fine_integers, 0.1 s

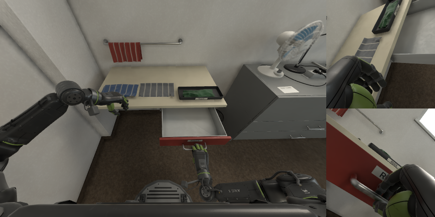R 347 -185 690, 71 0 -70, 70 -1 71, 4, tips 15 44 123, 21 62 125, 4 64 125, -12 65 121, -27 60 109. L 453 208 938, 8 -6 -100, -70 70 -9, 26, tips 15 -26 124, 21 -67 125, 4 -67 125, -12 -67 122, -28 -70 109. Base. Head 0 49. Camera 101 0 1358, 66 0 -75, 0 -100 0
34653,-18476,69030,17637,17484,7355,357,1514,4402,12313,2139,6165,12524,375,6353,12467,-1240,6545,12142,-2677,6010,10891,45313,20846,93757,-11825,28556,-1237,2621,1517,-2622,12427,2098,-6745,12525,394,-6740,12511,-1241,-6749,12172,-2762,-6974,10930,0,0,0,-17,8496

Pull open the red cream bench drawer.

34088,-18350,69039,17689,17511,7416,0,1800,6308,11412,2031,4793,11987,399,5621,12135,-1199,6037,12007,-2716,5920,10921,45274,20825,93776,-11823,28558,-1243,2609,1513,-2633,12426,2095,-6742,12527,391,-6737,12515,-1210,-6762,12215,-2745,-6938,10916,21,20,1,-17,8492
